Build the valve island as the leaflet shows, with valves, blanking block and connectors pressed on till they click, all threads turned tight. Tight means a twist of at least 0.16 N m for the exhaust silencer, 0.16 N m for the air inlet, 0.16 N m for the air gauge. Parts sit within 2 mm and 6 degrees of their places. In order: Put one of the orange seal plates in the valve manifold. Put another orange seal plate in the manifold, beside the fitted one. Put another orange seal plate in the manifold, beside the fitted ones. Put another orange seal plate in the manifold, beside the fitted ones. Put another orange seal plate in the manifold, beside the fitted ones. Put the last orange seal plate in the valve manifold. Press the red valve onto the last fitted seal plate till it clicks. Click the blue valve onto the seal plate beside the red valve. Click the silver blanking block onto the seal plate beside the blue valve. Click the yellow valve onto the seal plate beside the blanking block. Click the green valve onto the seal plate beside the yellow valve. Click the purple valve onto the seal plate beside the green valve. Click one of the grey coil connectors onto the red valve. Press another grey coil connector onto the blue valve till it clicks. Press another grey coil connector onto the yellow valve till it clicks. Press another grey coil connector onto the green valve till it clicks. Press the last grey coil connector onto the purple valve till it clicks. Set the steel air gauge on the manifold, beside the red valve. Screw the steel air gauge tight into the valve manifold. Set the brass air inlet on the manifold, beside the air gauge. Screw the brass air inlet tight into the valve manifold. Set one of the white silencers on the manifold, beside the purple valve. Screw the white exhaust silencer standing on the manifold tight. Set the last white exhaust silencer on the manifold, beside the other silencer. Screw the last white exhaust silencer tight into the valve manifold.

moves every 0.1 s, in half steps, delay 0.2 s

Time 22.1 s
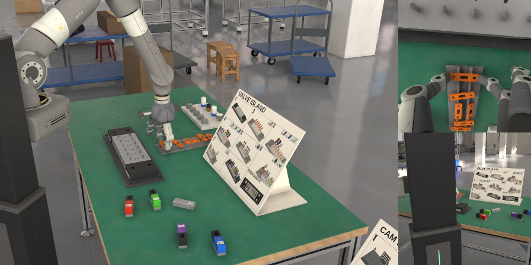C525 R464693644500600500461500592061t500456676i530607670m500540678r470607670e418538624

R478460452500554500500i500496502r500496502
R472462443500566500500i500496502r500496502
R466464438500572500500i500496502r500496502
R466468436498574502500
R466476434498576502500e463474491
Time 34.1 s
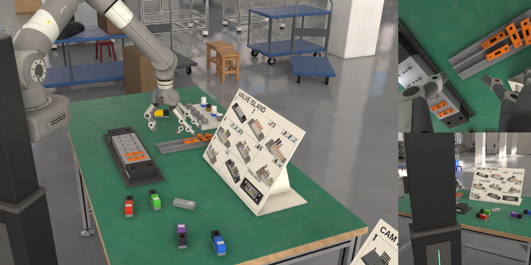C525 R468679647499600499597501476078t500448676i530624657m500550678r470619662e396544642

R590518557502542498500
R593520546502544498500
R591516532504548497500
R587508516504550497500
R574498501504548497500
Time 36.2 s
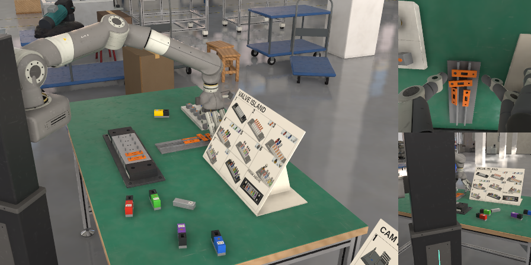C525 R511689663500600500538500408078t500448676i530624657m500550678r470619662e421583643

R500518500t500503500i500499501m500495500r500505496
Rt500502500i500501500m500498500r500506495
Rt500501500m500499500
Rt500504499i500499501m500494499r500502498
Rt500507499i500494506m500490499r500497502
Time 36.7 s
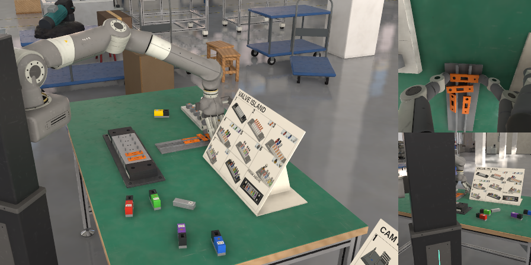C525 R511694663500600500538500408066t500454676i530625657m500543678r470621660e422586643

Rt500509499i500493506m500487498r500492507
Ri500493506r500492506
R500498500t500509499i500492506m500487498r500492506
R498484498498498500500i500492506r500491506
R495468497498492500500i500492506r500496503
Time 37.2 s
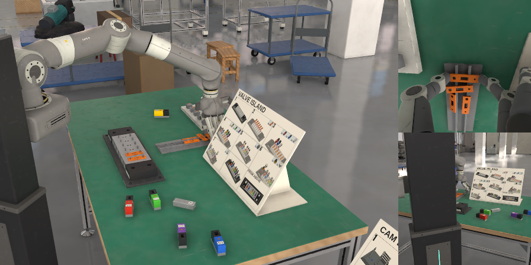C525 R511694663500600500538500408062t500456676i530619662m500541678r470618663e422586643

R486466493500474500500i500492505
R475476487500456500500i500492505
R465482481500436500500e475452507
R456484476500420500500i500494503e474442503
R451482473498414500500
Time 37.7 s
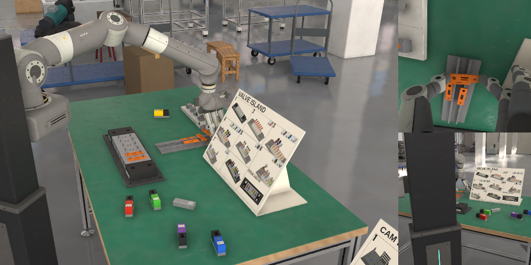C525 R509689662500600500551500414061t500456676i530607670m500541678r470607671e419578644

R450482474498412500500i500496502
R450484474498410502500i500495502
R450484474498410502500
R449486472498412500500
R447486472498412500500i500497501
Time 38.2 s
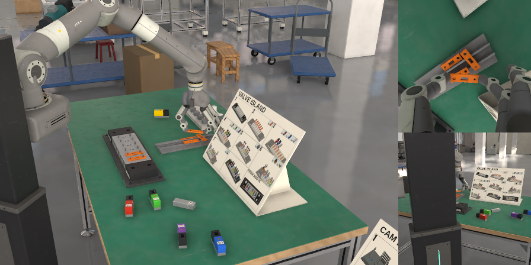C525 R495684655501600501599499484061t500456676i530599674m500541678r470608670e413559642

R448486474498410502500
R449488472498410502500e497446464
R449490472498412502500e497450464
R447490472498412500500e500452459
R448492474500412500500e501454457
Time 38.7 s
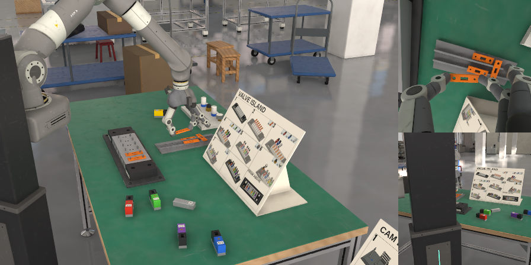C525 R482680648501600501581499559061t500456676i530594676m500541678r470608670e411541632

R449492472500412502500
R449492472498412502500
R447492472498412500500
R448492474500412500500
R448492474500412502500
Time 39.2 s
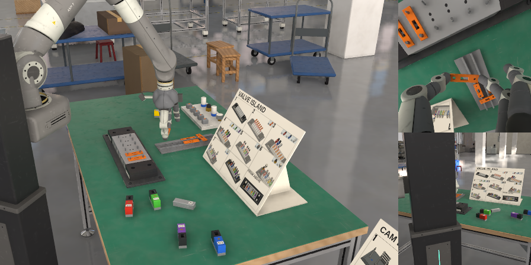C525 R466678639500600501499499600061t500456676i530594676m500541678r470608670e412528620

R449492472498412502500
R449494472498410500500
R450496474500412500500e495478466
R448498474500412502500
R450500474500414502500
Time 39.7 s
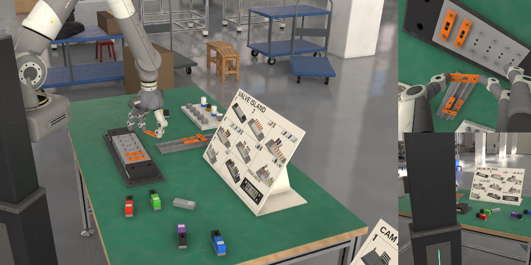C525 R451676632500600500423500564061t500456676i530594676m500541678r470608670e412519607

R451504473500418500500
R459508478500426500500
R466512483500438500500
R475518487500456500500
R482524492498472502500
